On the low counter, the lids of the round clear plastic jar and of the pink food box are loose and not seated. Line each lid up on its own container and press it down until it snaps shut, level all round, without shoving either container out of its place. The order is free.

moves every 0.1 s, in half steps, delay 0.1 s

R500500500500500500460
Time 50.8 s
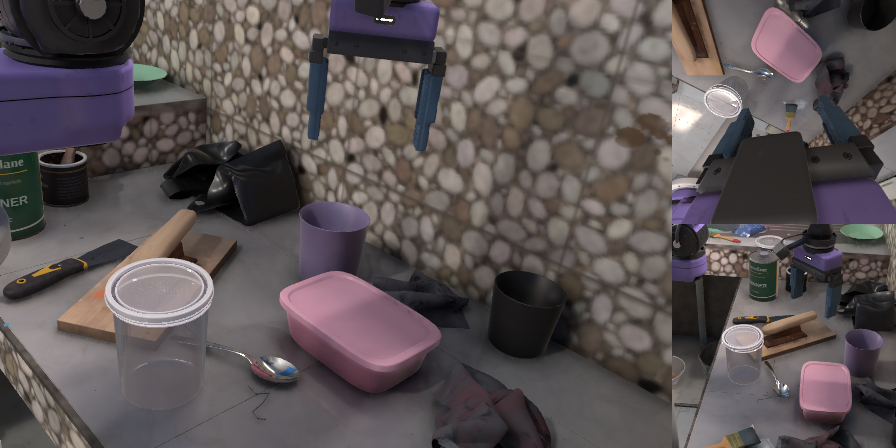C525 R515551399500600500600500499094e476448368

R492504495500508500460
R478512486500520500460
R468518479500530500500
R465520477500534500460
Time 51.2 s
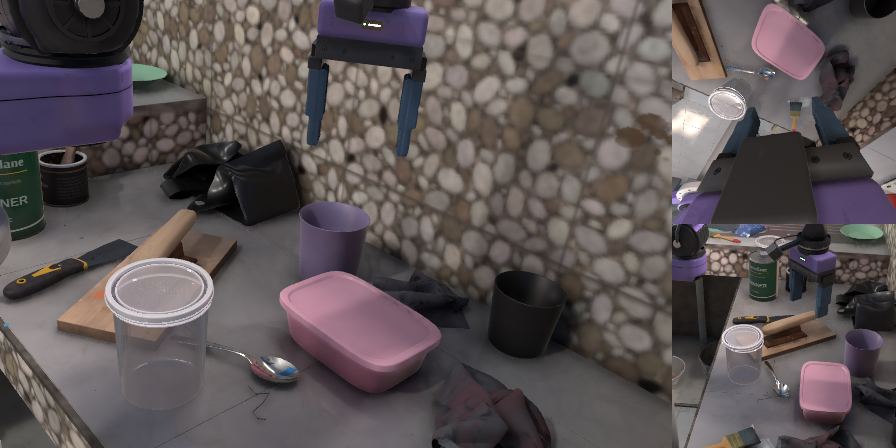C525 R511553396500600500599500486054e474447367

R462520478500534500460
R462520478500536500464
R463522476500536500500
R463520476500534500500
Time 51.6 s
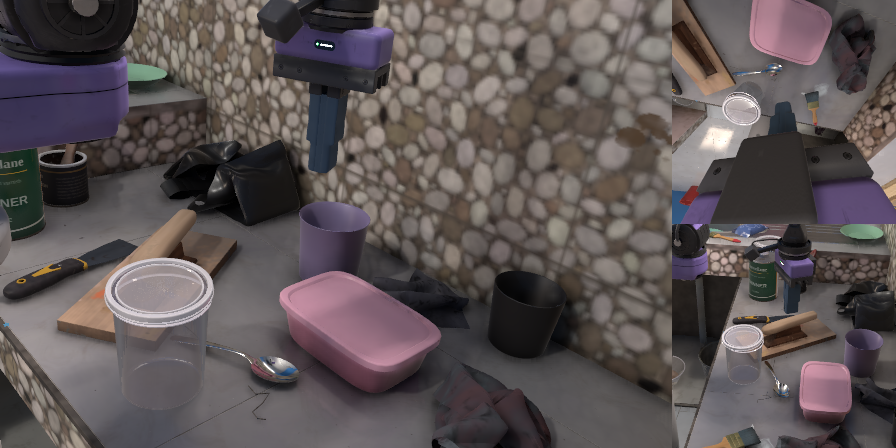C525 R504557392500600500593500463000e471447367

R472516484500528500500e486500507
R485510493499518502500e484502521
R491506496499510502500e481504526
R488506492500508500500e476504523
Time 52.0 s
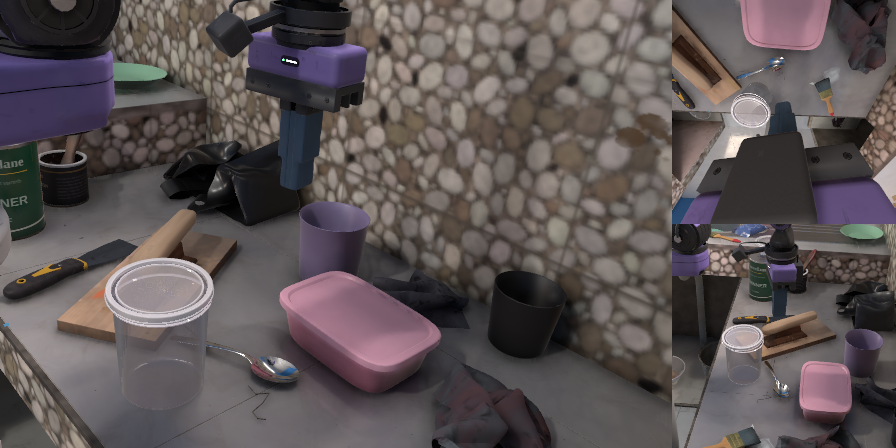C525 R498560389500600500584500446000e468447369

R488506490500508500500e479502515
R489504491500508500500
R491504492498510499500
R490506494498510499500
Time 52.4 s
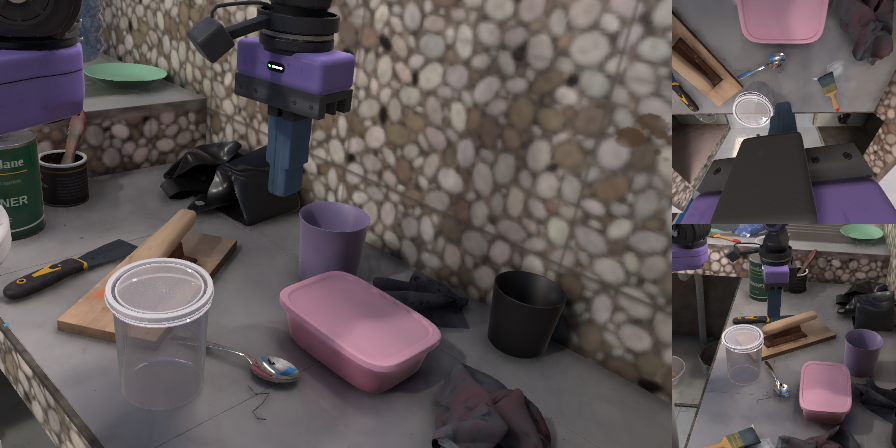C525 R496561387500600500581500441000e464447372

R483510489500516500500e491502506
R475514484500524500500e482506510
R468518479500530500500e477506509
R465520477500534500500e481508504
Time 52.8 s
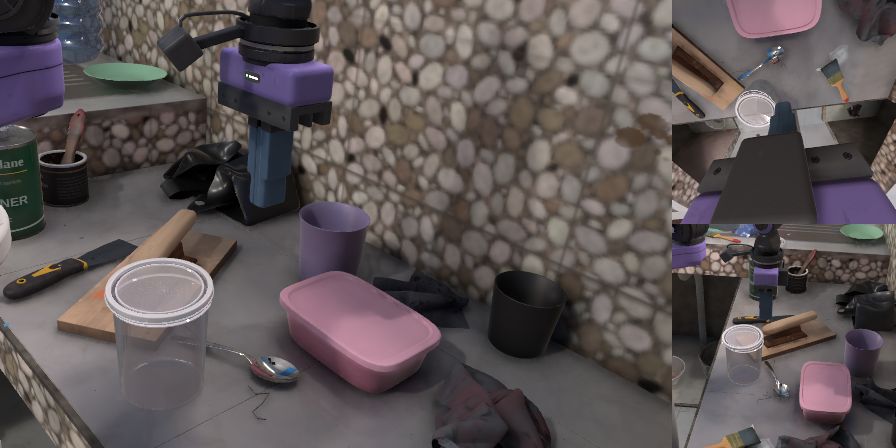C525 R492564384500600500571500430000e462448373

R463520476500536500500e481508500
R461522475500536500500e483510496
R463522476500534500500e485512493
R463522476499534502500e487512491
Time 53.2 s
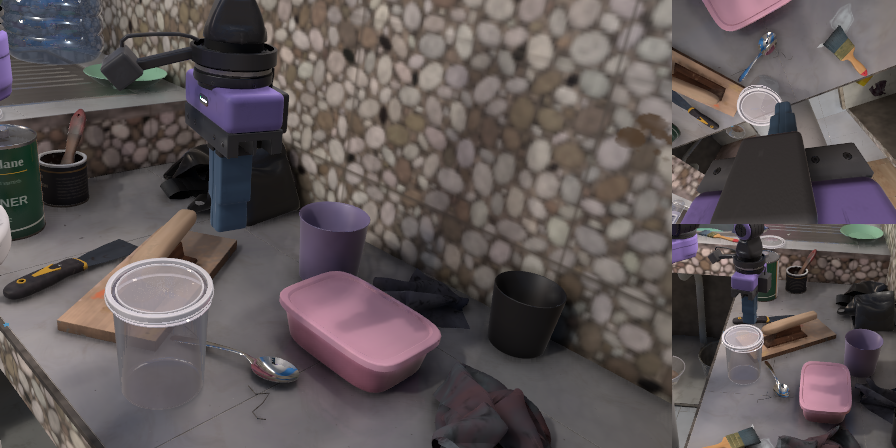C525 R482570378500600501547501412000e457450373

R463524476499536502500e489514488
R461526475498536499500e491516487
R461528475498536499500e495516485
R461530475500534500500e499520483
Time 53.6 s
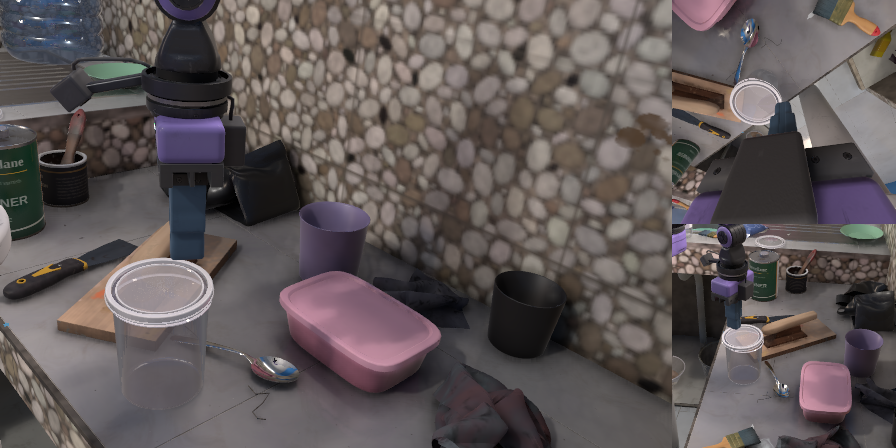C525 R475575373500600500525500403000e455453371

R465532477500532500500e502522482
R470530481500526500500e504522486
R478520486500518500500e505516492
R490508494e502506497
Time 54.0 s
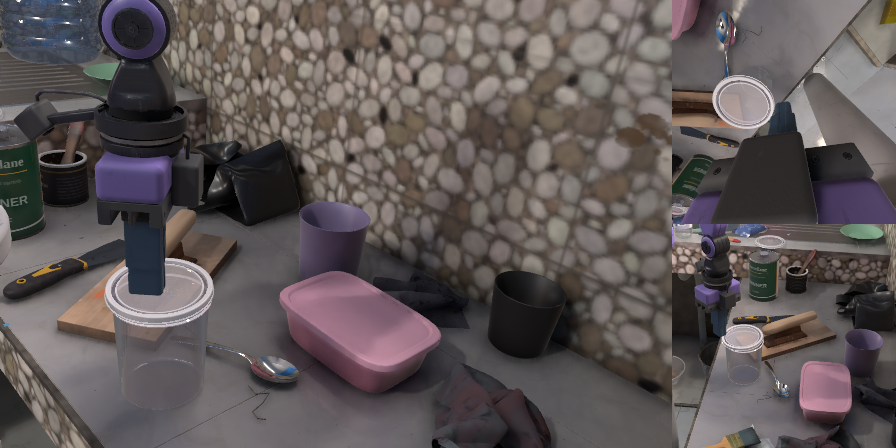C525 R468581369500600500503500400000e456457367

Re500502500
R500500500499500502500
hold
R500500500500500500500
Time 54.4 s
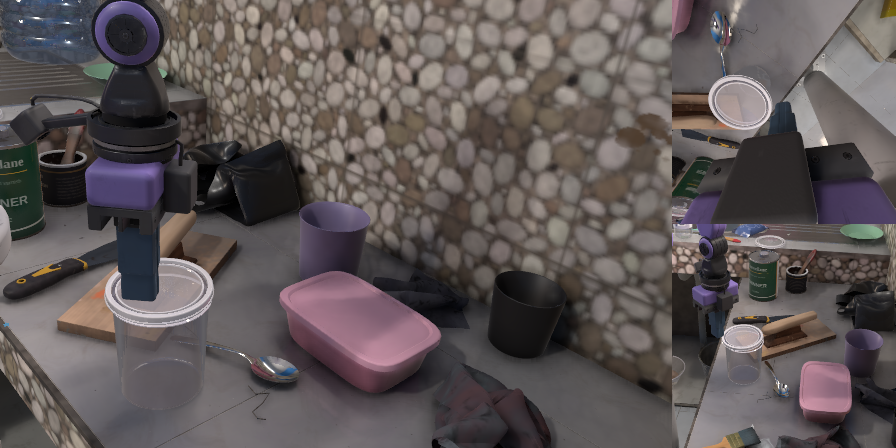C525 R467582368500600500501500400000e456458367

hold
hold
R500518500e512516500
R502534501e524532503
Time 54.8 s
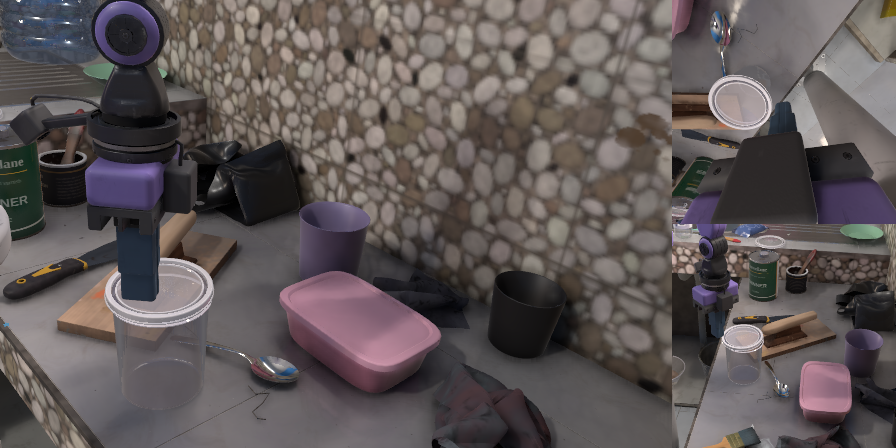C525 R467582368500600500501500400000e456458367

R501542503e538538508
R502544504
R502538508
R501526513
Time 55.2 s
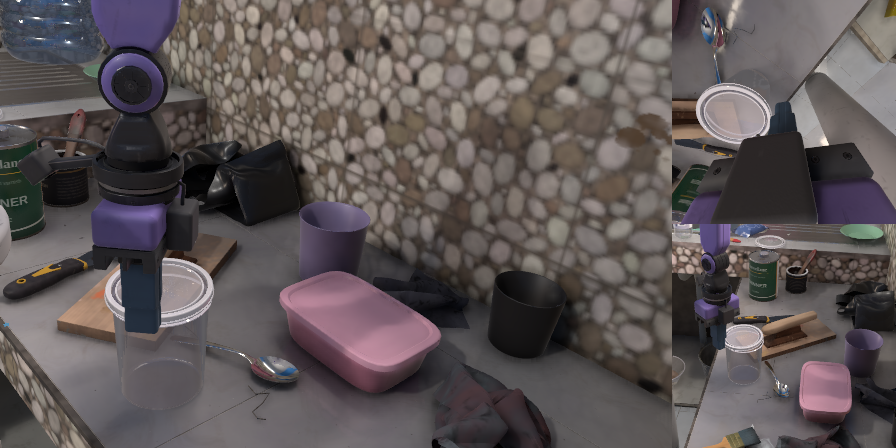C525 R467592369500600500501500400000e464466368

R499514513
R499504513
R500500514
R500500512
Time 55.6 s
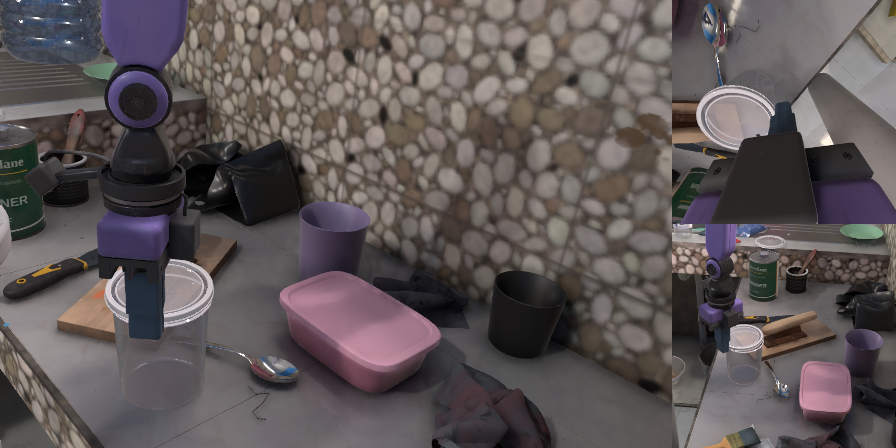C525 R467594372500600500501500400000e466470372

hold
hold
hold
R500484496
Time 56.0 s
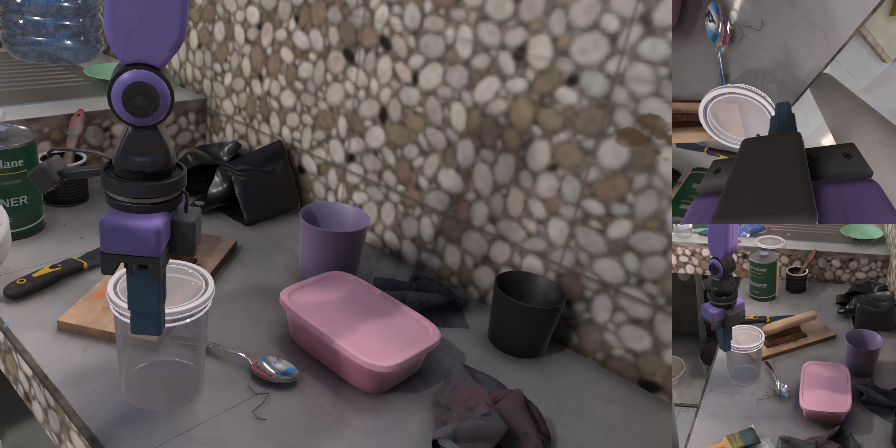C525 R467594373500600500501500400000e466470373

R500468493
R499462509e456466498
R498466532e445472512
R498482558e450490530
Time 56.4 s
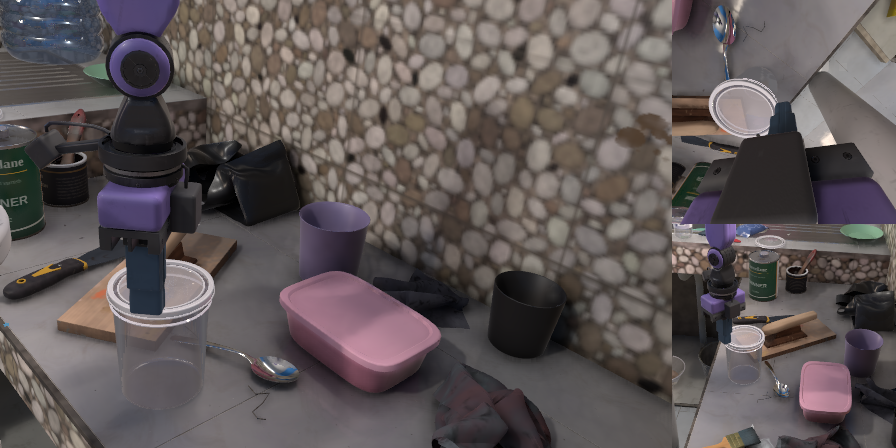C525 R467588374500600500501500400000e461464372

R498498570e467506540
R495514559
R496524540
R499524521
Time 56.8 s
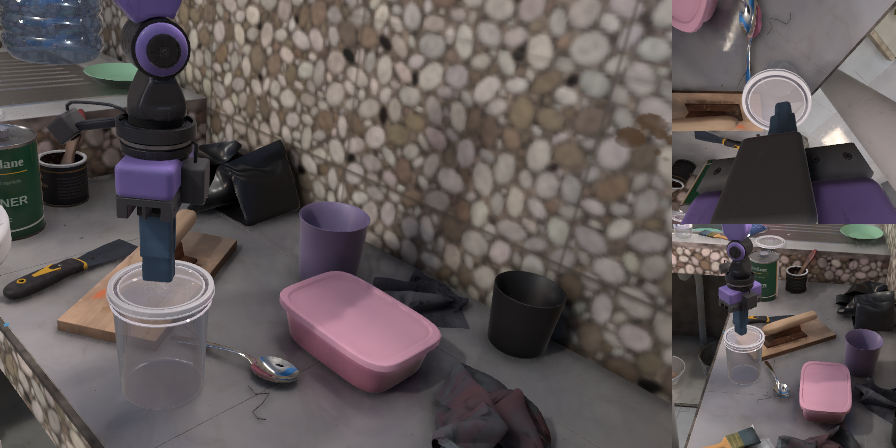C525 R466588387500600500501500400000e453465379

R501520506
R500518500
R500518500
hold
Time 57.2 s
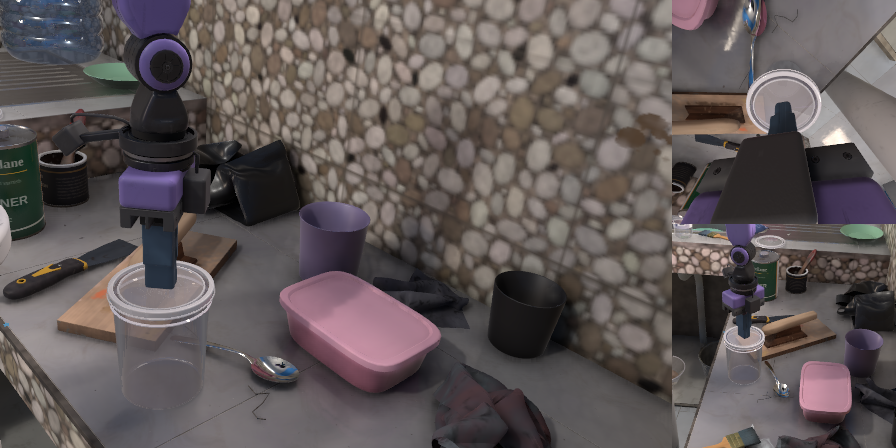C525 R466591389500600500501500400000e456468382

hold
R500498500
R506480502
R527468510
R553470522
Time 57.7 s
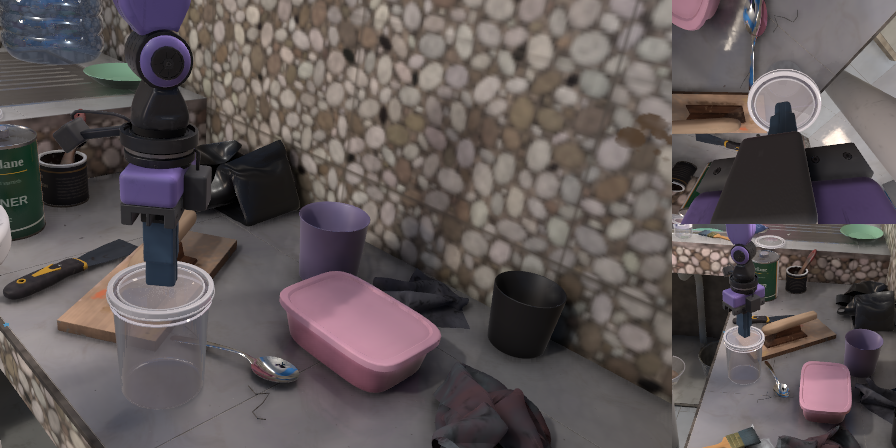C525 R467590389500600500501500400000e455467382

R573484530
R586496536
R590502537
R590502537e538530515
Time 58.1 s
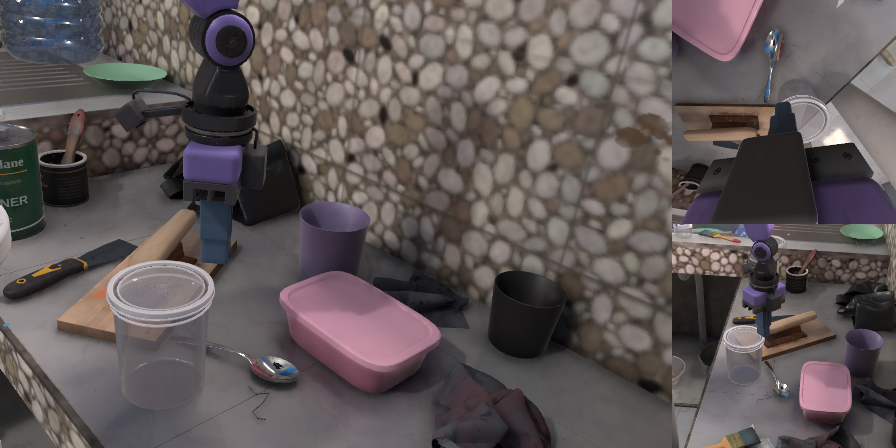C525 R482586395500600500501500400000e458466383

R588508537
R584514535
R581520533
R579526532
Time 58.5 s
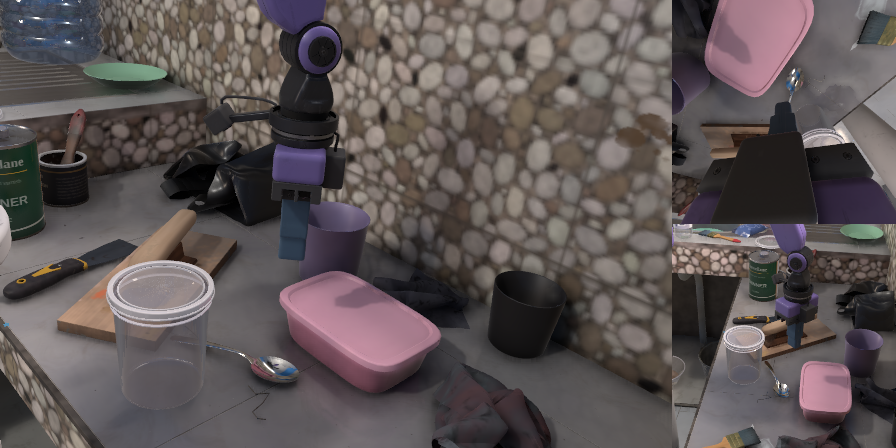C525 R501587403499600500501500400000e468474387

R571532529
R562536526
R546532520
R532522513
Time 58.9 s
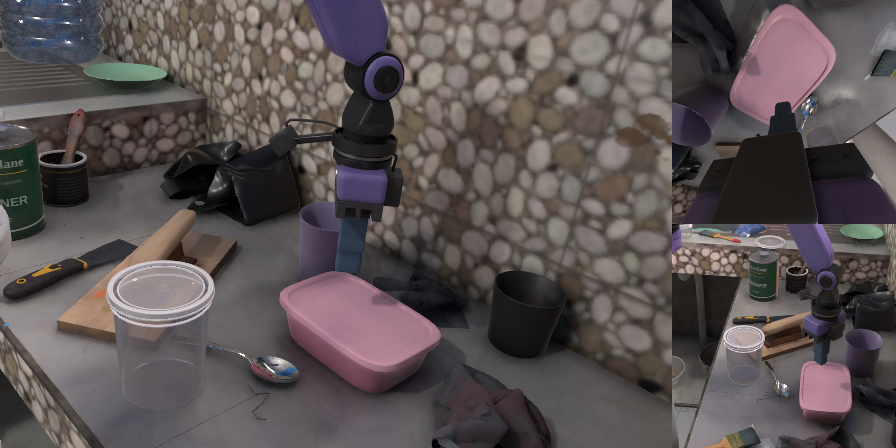C525 R517594410499600500501500400000e479484392

R517510506
hold
R500500500
hold
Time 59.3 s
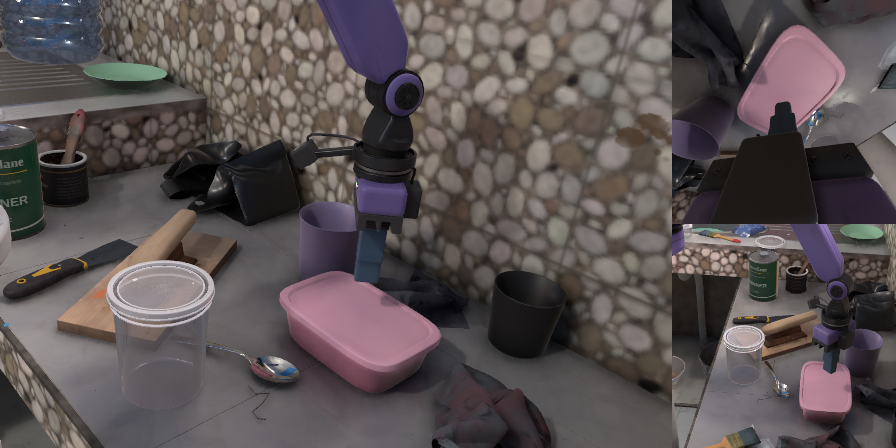C525 R521597412500600500501500400000e482488393

R498504499
R498516499
R497532498
R497540498
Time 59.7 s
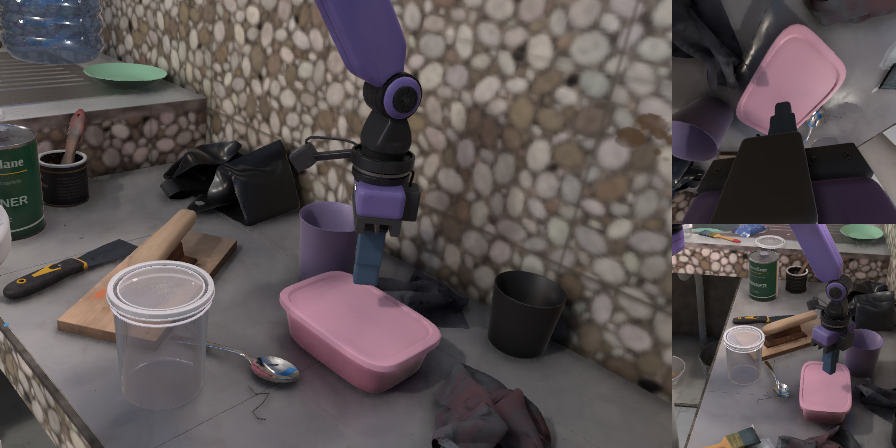C525 R521599412500600500501500400000e483489394

R498542496
R499534497
R498522499e500522500
R500516500
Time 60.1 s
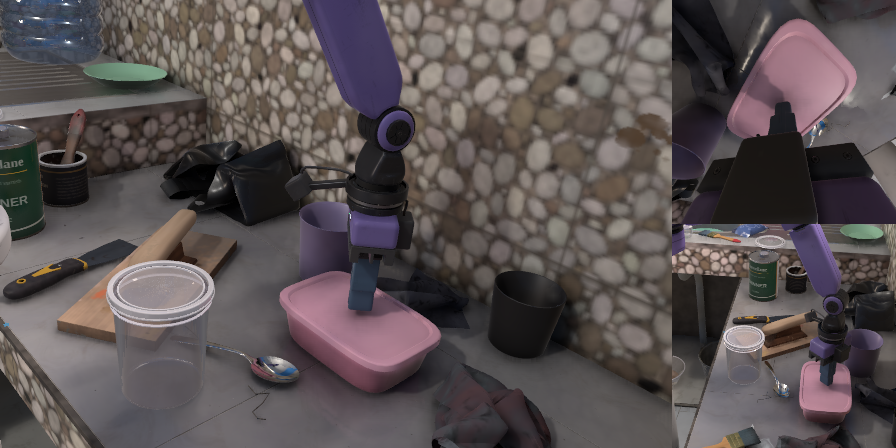C525 R520607411500600500501500400000e485495395

R500516500
R498518499
R498522499
R498522499
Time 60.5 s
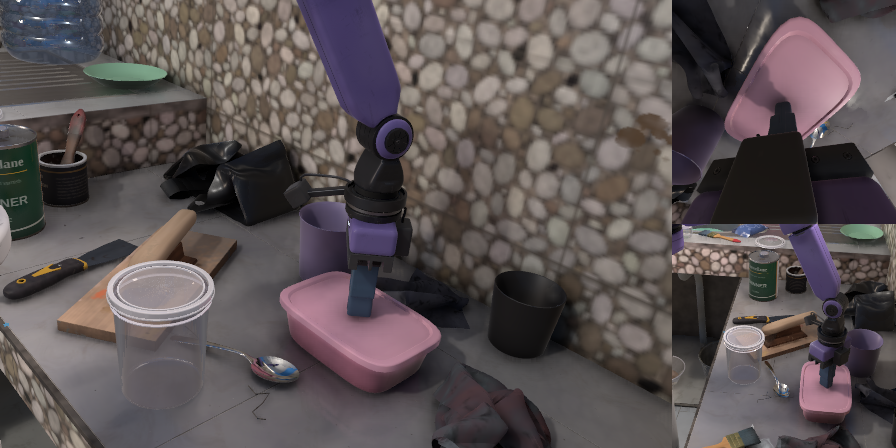C525 R520609411500600500501500400000e485497394

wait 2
R498500499
R498476499500500500540
R500442500500500500540
R498418499500500500540
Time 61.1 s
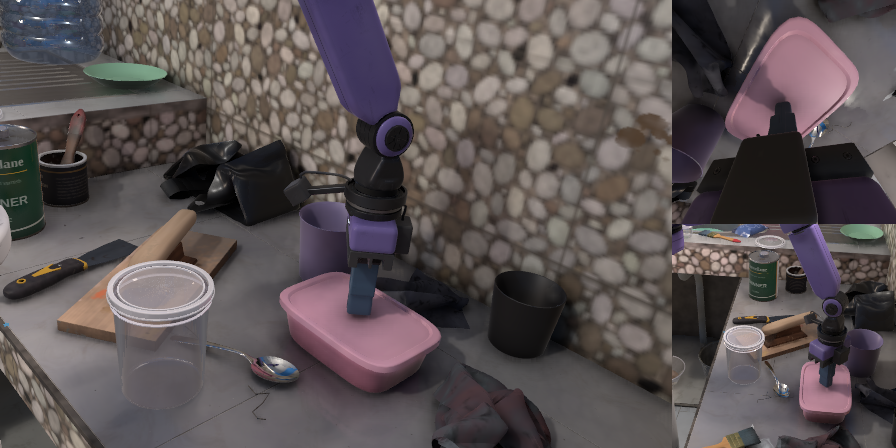C525 R520605411500600500501500400000e483492394

R494412494500500500540
R489412488500500500540
R477416480500500500540
R470422476500500500526
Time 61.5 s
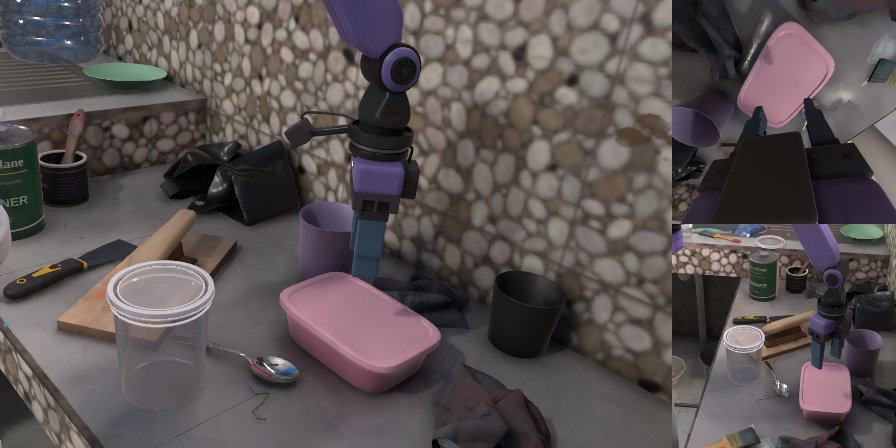C525 R519588409500600500501500400068e478481391

R473440475
R480460483
R489480491
hold
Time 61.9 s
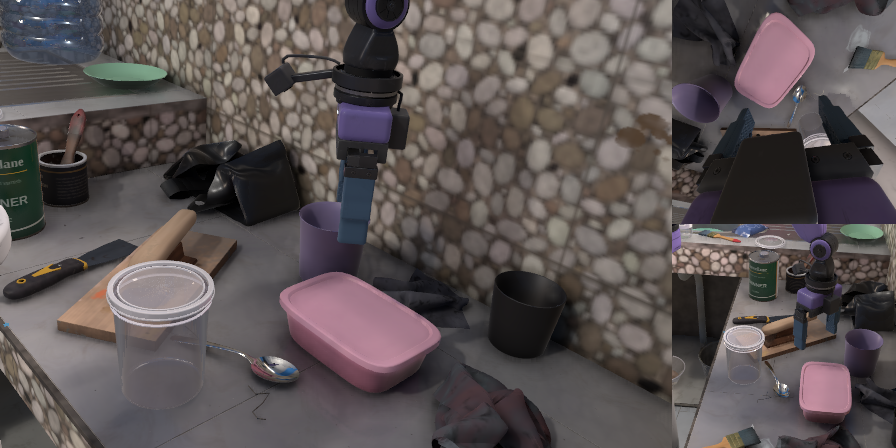C525 R513574404500600500501500400094e469469385

hold
hold
hold
hold
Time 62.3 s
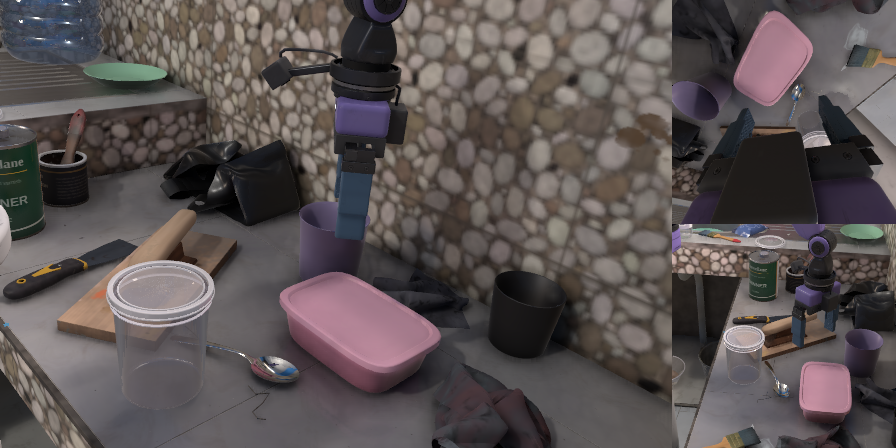C525 R513574404500600500501500400094e469469385

hold
hold
hold
hold
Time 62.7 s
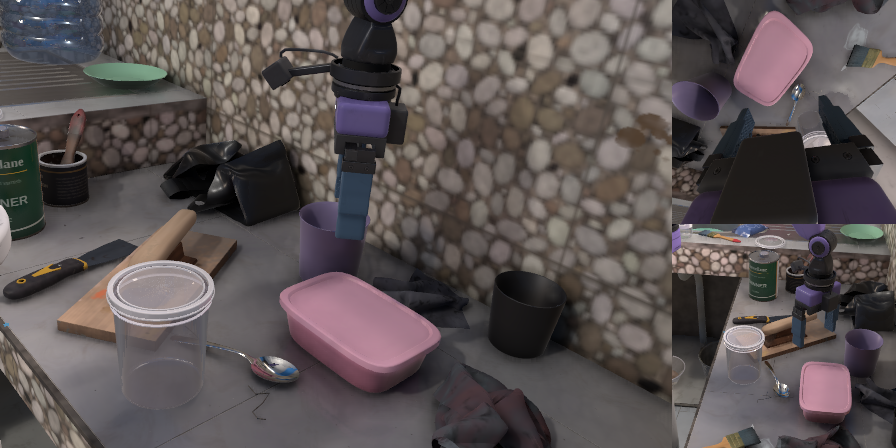C525 R513574404500600500501500400094e469469385

done
